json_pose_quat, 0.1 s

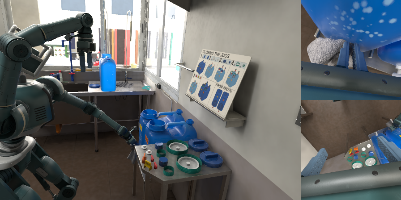R 352 -24 1316, 0 0 -100, 0 100 0, 110. L 620 425 615, 61 25 -75, 37 -93 -1, 9. Base. Camera 600 -972 1482, 7 95 -32, 100 -5 6
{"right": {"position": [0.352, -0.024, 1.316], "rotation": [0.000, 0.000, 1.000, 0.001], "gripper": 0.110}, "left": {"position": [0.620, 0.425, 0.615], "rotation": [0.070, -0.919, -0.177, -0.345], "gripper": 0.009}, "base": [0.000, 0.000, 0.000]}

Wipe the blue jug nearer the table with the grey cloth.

{"left": {"position": [0.627, 0.405, 0.625], "rotation": [0.070, -0.918, -0.179, -0.346], "gripper": 0.005}}
